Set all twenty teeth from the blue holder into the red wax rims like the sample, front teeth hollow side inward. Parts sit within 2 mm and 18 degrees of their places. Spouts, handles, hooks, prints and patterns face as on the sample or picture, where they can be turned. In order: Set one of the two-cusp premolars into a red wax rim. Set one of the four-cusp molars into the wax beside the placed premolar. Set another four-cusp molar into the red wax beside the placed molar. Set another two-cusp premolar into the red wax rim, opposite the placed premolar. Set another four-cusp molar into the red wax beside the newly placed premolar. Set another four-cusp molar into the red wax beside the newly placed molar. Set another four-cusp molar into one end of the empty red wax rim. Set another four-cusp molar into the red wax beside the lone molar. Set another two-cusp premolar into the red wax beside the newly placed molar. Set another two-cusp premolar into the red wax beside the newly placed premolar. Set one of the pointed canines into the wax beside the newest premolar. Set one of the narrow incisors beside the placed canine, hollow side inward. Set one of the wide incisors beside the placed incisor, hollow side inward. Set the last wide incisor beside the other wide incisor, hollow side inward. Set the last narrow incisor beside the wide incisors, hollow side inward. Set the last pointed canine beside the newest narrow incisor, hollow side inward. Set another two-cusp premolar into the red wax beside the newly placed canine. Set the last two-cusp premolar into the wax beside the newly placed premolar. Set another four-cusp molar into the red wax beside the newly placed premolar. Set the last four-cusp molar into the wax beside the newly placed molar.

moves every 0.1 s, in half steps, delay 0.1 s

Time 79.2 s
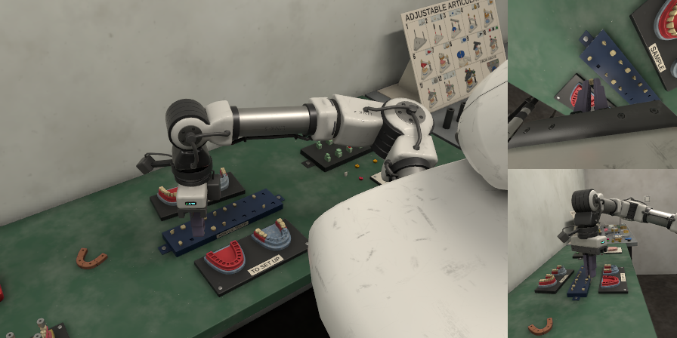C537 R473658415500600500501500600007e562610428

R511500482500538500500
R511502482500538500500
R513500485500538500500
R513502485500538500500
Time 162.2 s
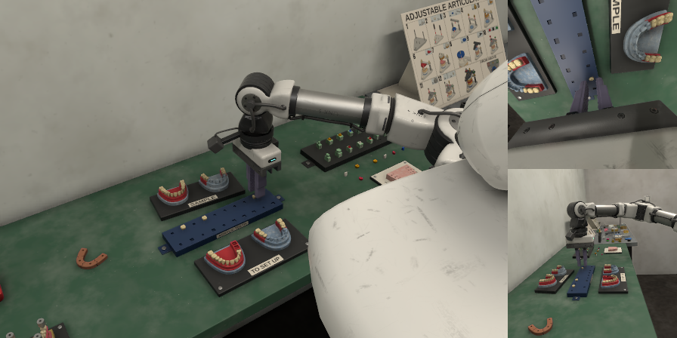C537 R499665452500600499445501583016e586614424

R500510500
hold
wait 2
R501500498500500500484
hold
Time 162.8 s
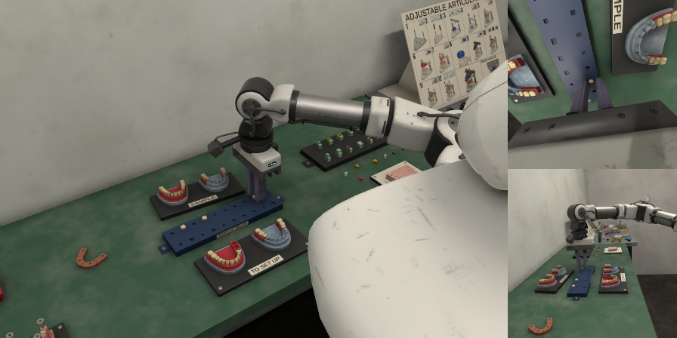C537 R499666452500600499445501583016e586615424

R500500500
hold
hold
hold
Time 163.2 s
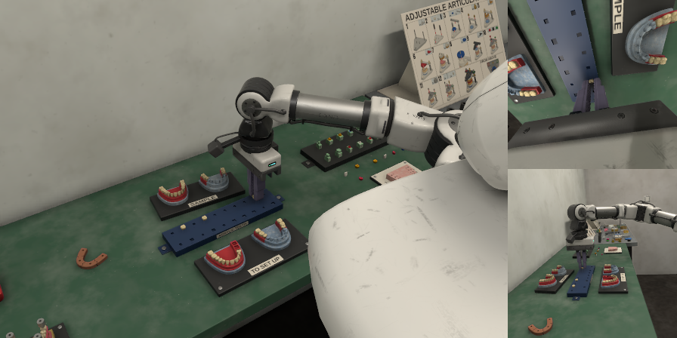C537 R499666452500600499445501583007e586615424

R500496500
R500488500
R501480498500494500500
R500472494500482500500
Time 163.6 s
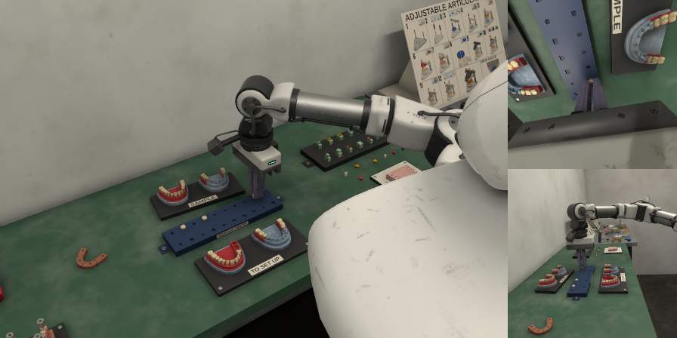C537 R499665452500600499444501583006e586614424

R496470486500472500500
R494472476500466500500
R491480464500464500500
R491488458500462500500
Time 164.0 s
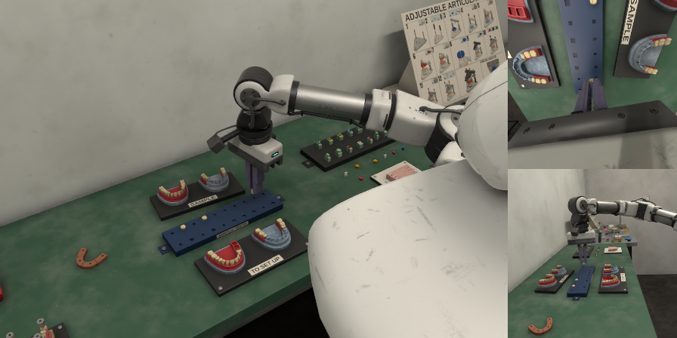C537 R499659448500600499429500570006e586612424

R488494453500462500500
R487498451500464500500
R488498449500464500500
R488498449500464500500
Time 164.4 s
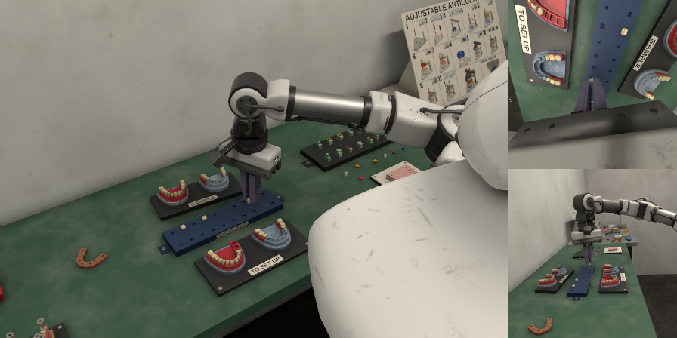C537 R496658438500600500413500549006e585612424

R490500449500462500500
R490502449498462499500
R488502449498464499500
R488500449500464500500
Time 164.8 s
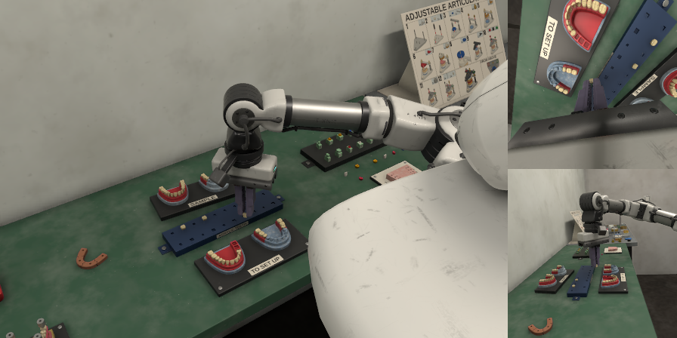C537 R494658428500600500403500523006e584613425

R490502449500464500500
R489502451500464500500
R488502455500462500500
R490502462500462500500
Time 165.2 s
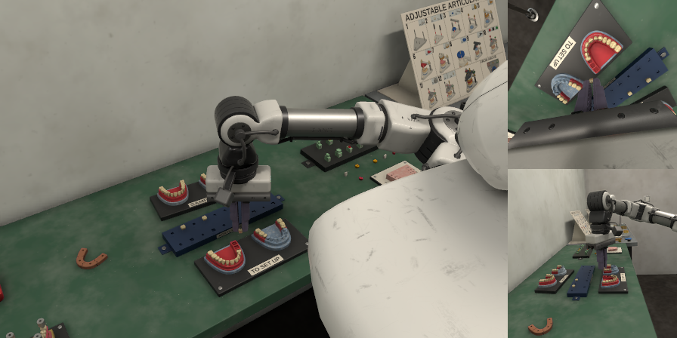C537 R492658417500600500400500497006e582614426

R494506471498464499500
R495510480498468499500
R497510489500476500500
R499506496
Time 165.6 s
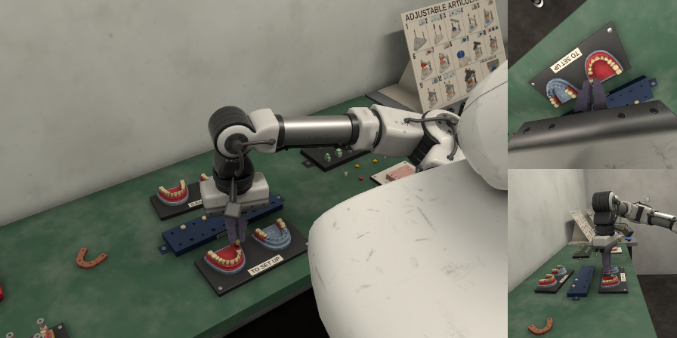C537 R490660412500600500404500473006e579616427

hold
hold
R500508500
R500514500
R500516500
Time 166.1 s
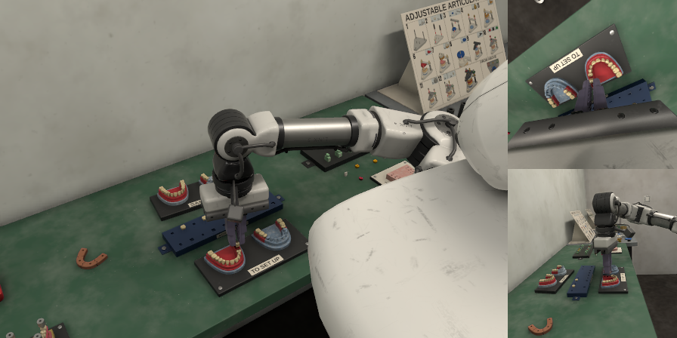C537 R490660411500600500405500470006e579617427

R500512500
R500510500
R502512501
R502520501
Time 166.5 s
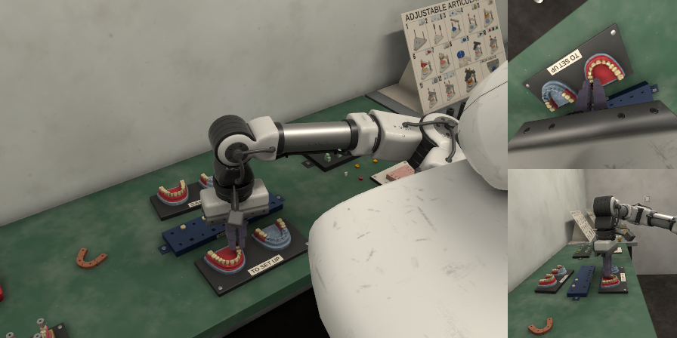C537 R490663411500600500405500470006e579618427

R500526500
R500522500
hold
hold
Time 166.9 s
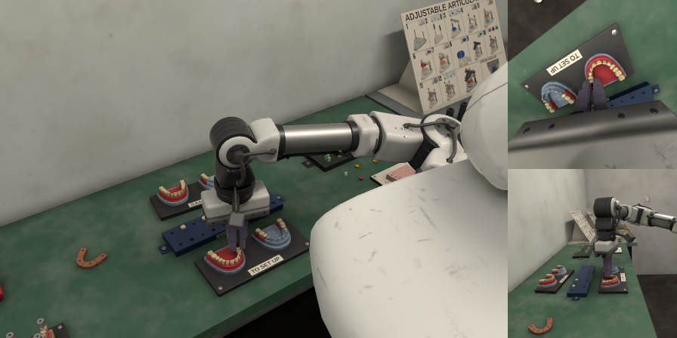C537 R491664411500600500405500470006e579618427

R500512500
R500502500500500500510
R500500500
hold
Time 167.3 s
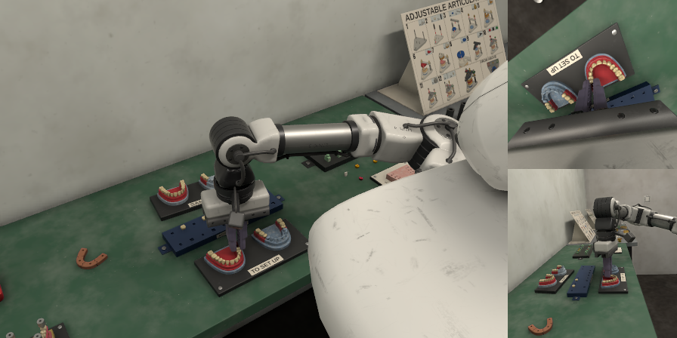C537 R491664411500600500405500470006e579618427

hold
hold
hold
R500498500
R500490500
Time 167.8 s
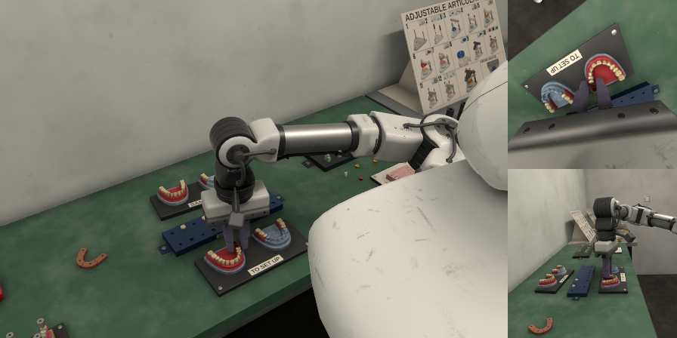C537 R490664411500600500405500470016e579618427

R500480500500502500500
R497476503500512500500
R493478504500524500500
R487486509498532499500
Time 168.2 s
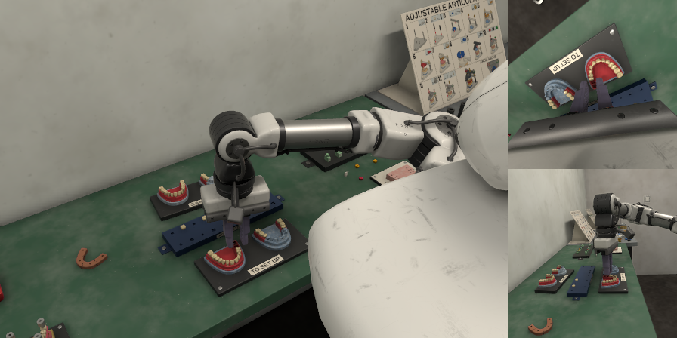C537 R490660412500600500404500473016e579616427

R482494512500536500500
R475498516500536500500
R470498518500536500500
R467498522500536500500
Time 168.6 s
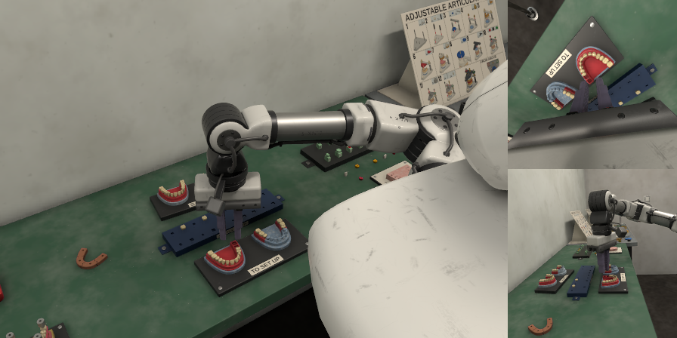C537 R487658414500600500400500497016e576613427

R467498522500538500500
R467498522500538500500
R467498522500536500500
R467500522500536500500
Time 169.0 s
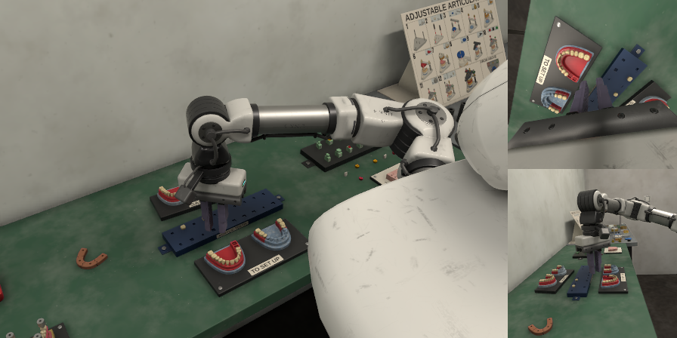C537 R480658418500600499403501524016e570610427

R467502522502536501500
R467502522502536501500
R467502522500536500500
R467502522500538500500
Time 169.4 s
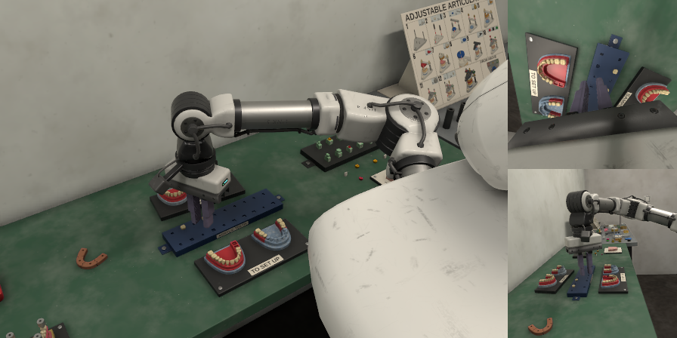C537 R473658423500600500413500549016e563608428

R469506520500538500500
R472510517502536501500
R479518515502536501500
R485522510500534500500
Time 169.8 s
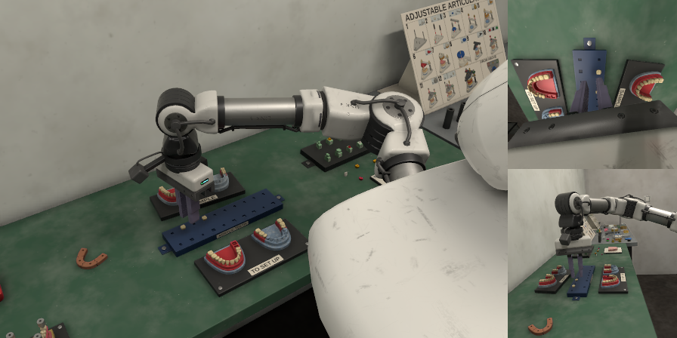C537 R466659427501600500429501570016e557607428

R490526506499530502500
R495524503499518502500
R500522500
R500516500
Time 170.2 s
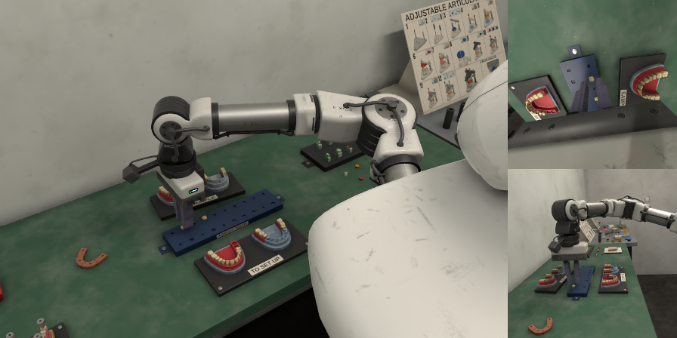C537 R464664428500600499445500583016e555609428

R500510500
R500504500
hold
hold
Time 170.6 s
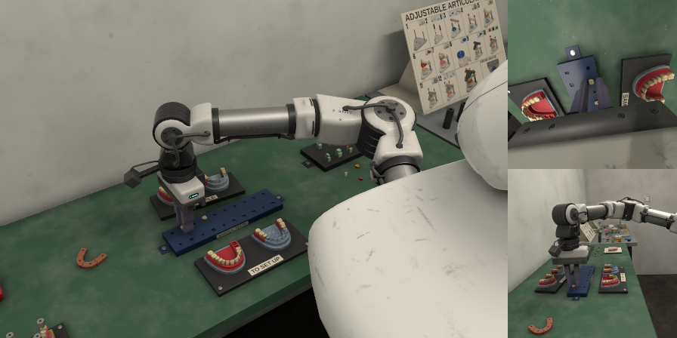C537 R464666428500600499445500583016e555610428

R500500500500500500484
hold
hold
hold
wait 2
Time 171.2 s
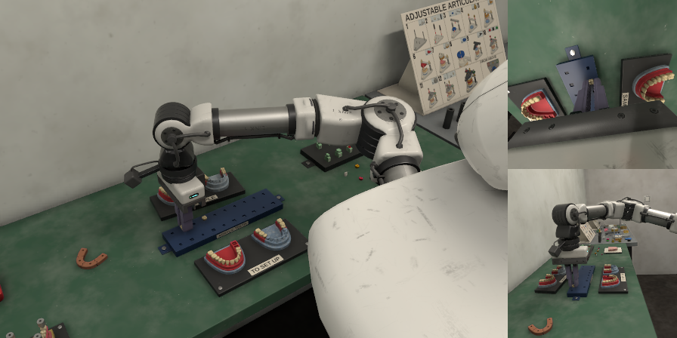C537 R464666428500600500445500583008e555610428

R500496500
R500488500
R502478499501494498500
R505466497500482500500
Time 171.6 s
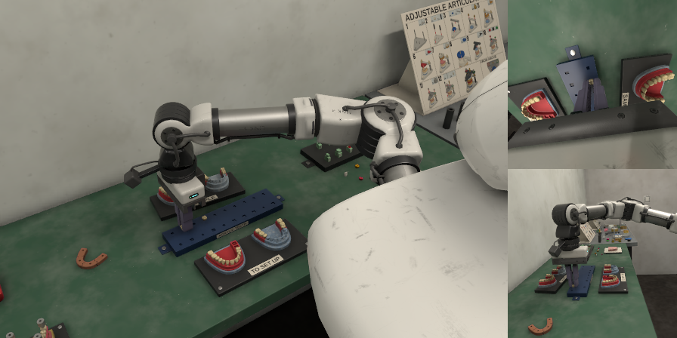C537 R464666428500600499445501583007e555610428

R510454494500470500500
R515464490500464500500
R520482487500462500500
R527490485500460500500
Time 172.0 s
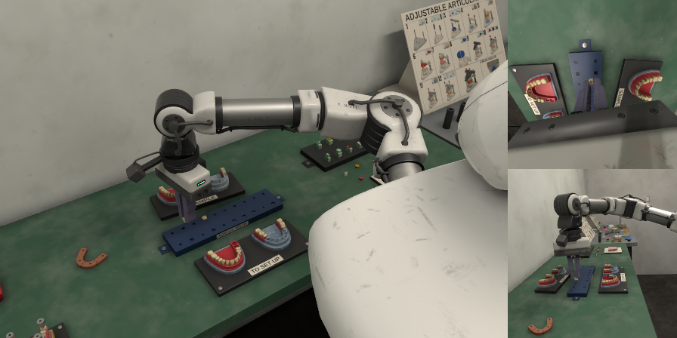C537 R466659427500600500428500569007e557607428

R532494482500460500500
R532498482500462500500
R531500480498462499500
R533500480499460498500
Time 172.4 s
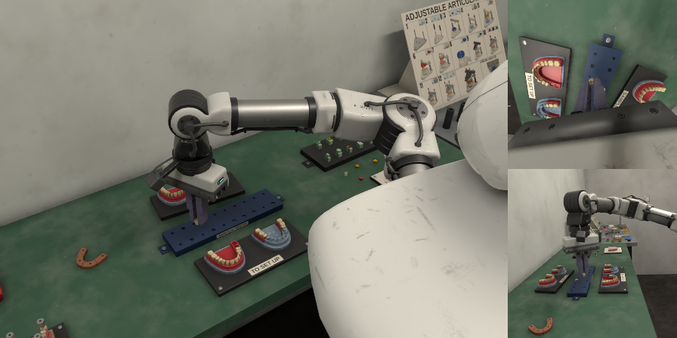C537 R473658423500600500412500547007e563608428

R533500480500460500500
R533500480500460500500
R532500482500462500500
R530502482500462500500
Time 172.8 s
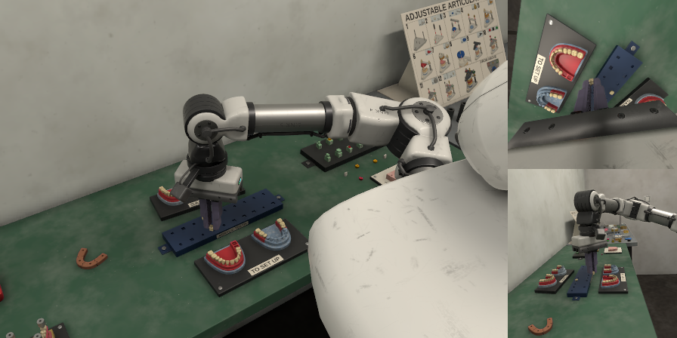C537 R480658419500600500402500519007e569610427

R532502482500462500500
R533502480500460500500
R528502481498460499500
R523504484499460498500
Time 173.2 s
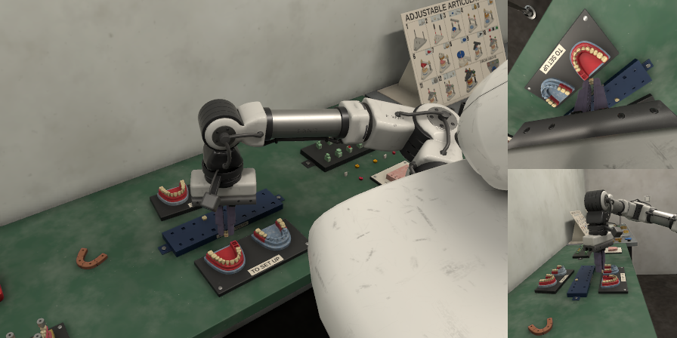C537 R486658415499600500400499491007e575613427

R517506490501464498500
R512508493500466500500
R507508496500476500500
R502506499500488500500
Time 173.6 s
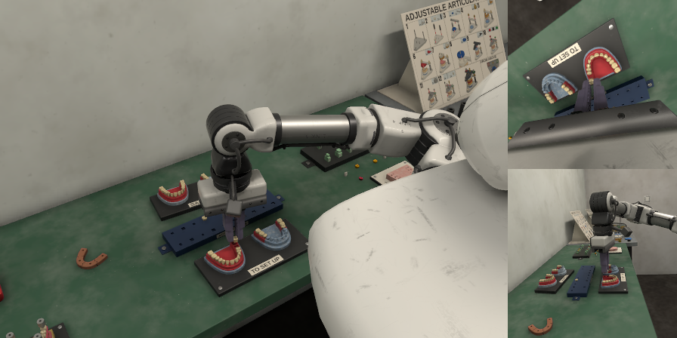C537 R490659413500600500406500466007e578616427

hold
hold
hold
R500508500
R500514500
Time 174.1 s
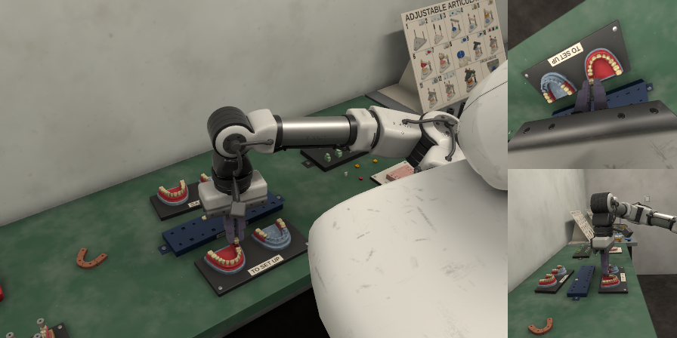C537 R490660413500600500407500463007e578617427

R500516500
R500512500
R500510500
R500510500
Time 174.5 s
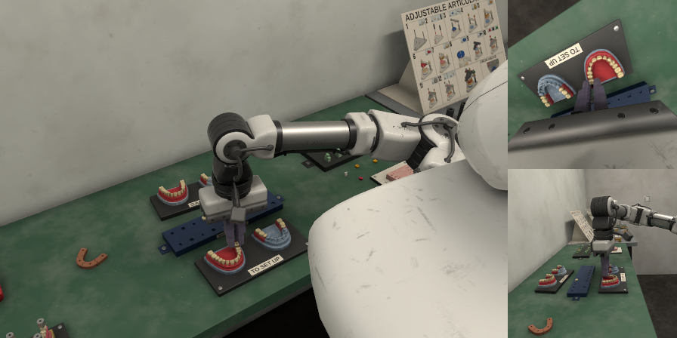C537 R490663413500600500407500463007e578618427

R500516500
R500520500
R500520500
hold
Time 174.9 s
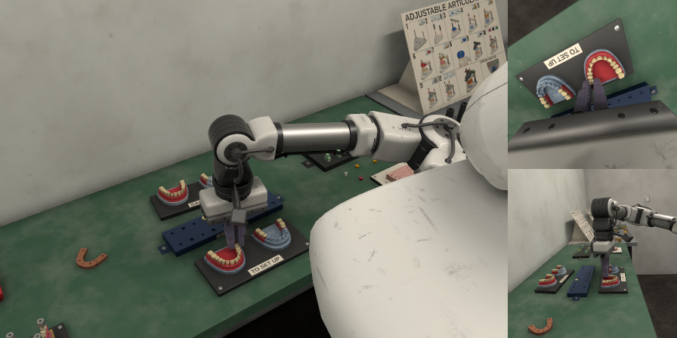C537 R490664413500600500407500463007e579619427

hold
R500510500
R500504500500500500510
R500502500500500500509
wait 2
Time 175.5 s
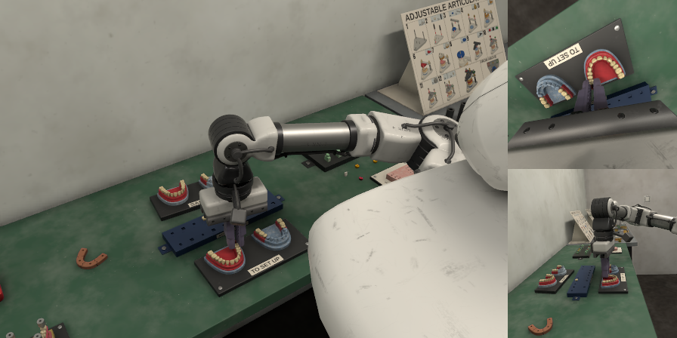C537 R490664413500600500407500463007e579619427

hold
hold
R501496498
R500488500
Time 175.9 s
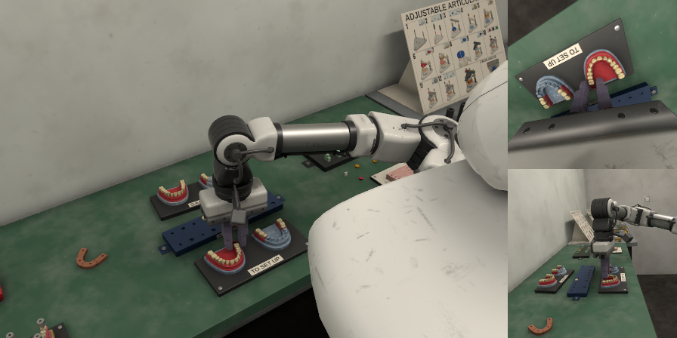C537 R490664413500600500407500463016e579619427

R500480500500502500500
R499476504500512500500
R496476507500524500500
R493484510500534500500
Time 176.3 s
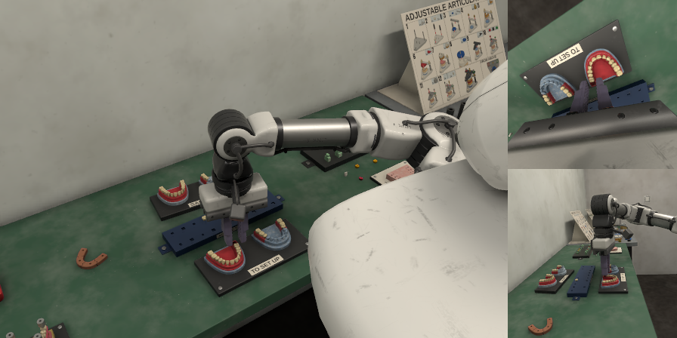C537 R490661413500600500406500466016e579617427

R490492514500538500500
R484498520500538500500
R480498526500538500500
R480498527500540500500
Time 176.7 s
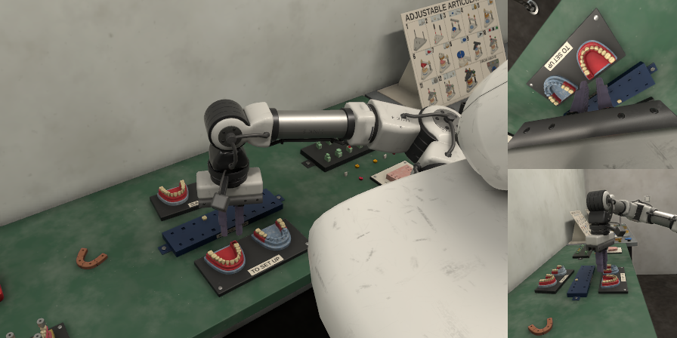C537 R487658416500600500400500491016e577613427

R482498528500540500500
R482498528500540500500
R480500527500538500500
R480500527500538500500
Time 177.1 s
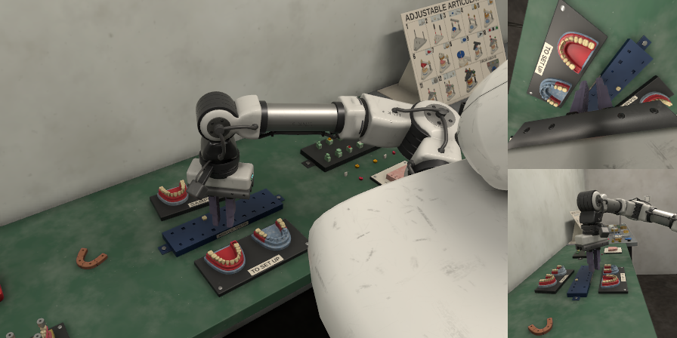C537 R483658422500600500402500520016e574611427

R482500528500540500500
R482502528500540500500
R482504528500538500500
R482504528502538501500
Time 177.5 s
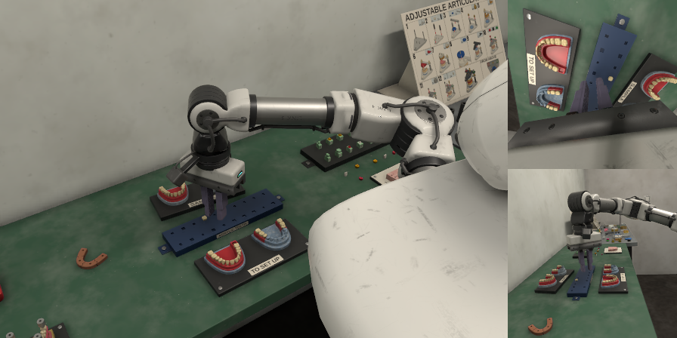C537 R479658428500600499412501547016e570609427

R480504526502540501500
R483510522500540500500
R486518519500538500500
R492524512500534500500
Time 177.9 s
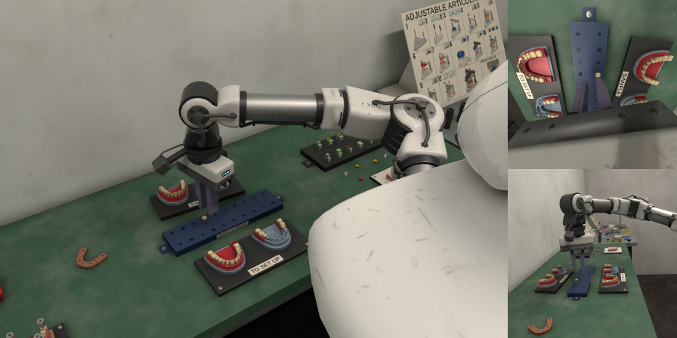C537 R475659433500600499428500570016e566608427

R494524507500530500500
R497524503500518500500
R500522500
R500516500
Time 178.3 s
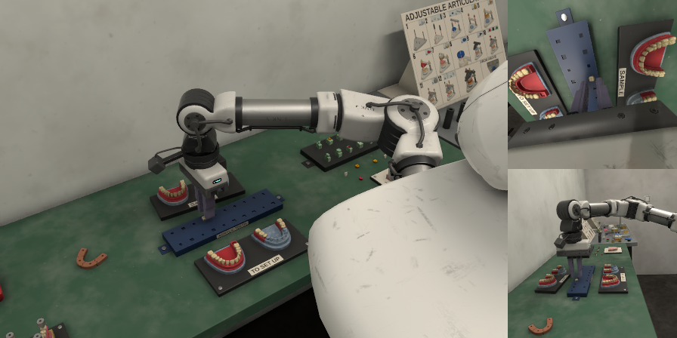C537 R474664435500600499444501583016e565609428

R500510500
hold
hold
hold
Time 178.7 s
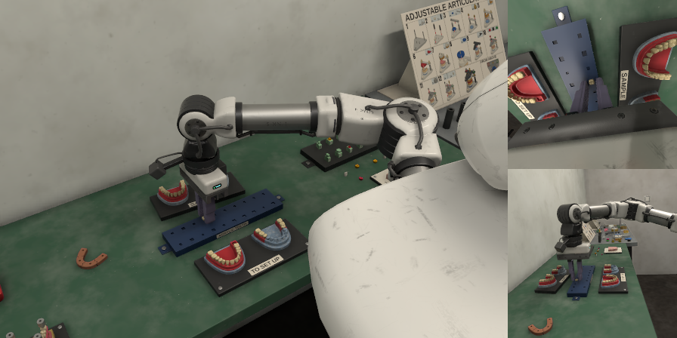C537 R474666435500600499444501583016e565610428

R500500500500500500484
hold
hold
hold
hold
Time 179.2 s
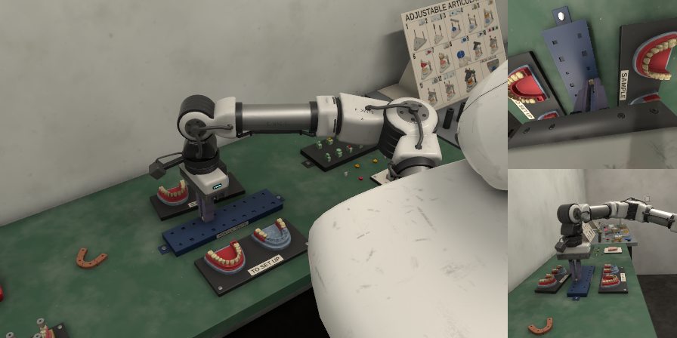C537 R474666435500600499444501583008e565610428

hold
R502496501
R502490501
R502478499500494500500
R503466497502482501500
R504468495502472501500
